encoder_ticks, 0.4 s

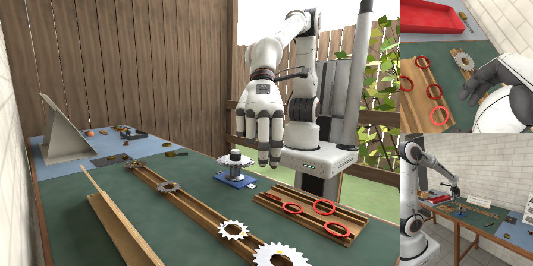R joints -11 4 113 19 37 -54, 592 185 120, -1 0 -100, 81 59 0, 52, tips 21 29 177, 34 102 178, 9 102 178, -14 58 93, -30 56 84. Torso joints 459. Base. Camera 1059 499 302, -60 -77 -22, -78 62 -2
1920,2093,3335,2267,2474,1428,52,21,29,177,34,102,178,9,102,178,-14,58,93,-30,56,84,459,0,0,2048

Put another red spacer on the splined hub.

1821,2112,3353,2004,2347,1926,52,21,30,177,34,103,178,9,103,178,-14,58,93,-30,56,84,459,0,0,2048
